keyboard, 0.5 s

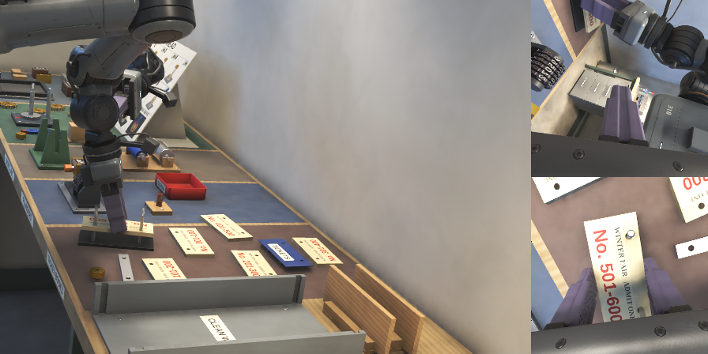R -194 533 1416, 30 95 3, 16 -2 -99, 55. L -262 390 1619, -18 34 -92, -7 -94 -33, 0. Base. Camera 577, 4 28 96, 99 -15 0

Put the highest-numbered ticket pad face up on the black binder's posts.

R> f20 s1 i1 l1 z11
